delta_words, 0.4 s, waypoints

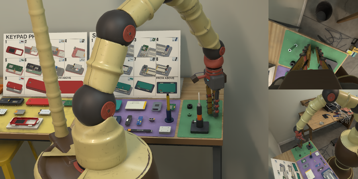R 233 996 1550, 0 100 0, 25 0 -97, 19. Camera 1021, -5 49 87, 100 10 0

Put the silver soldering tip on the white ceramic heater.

R left 1 down 1 tipaway 0 close 19
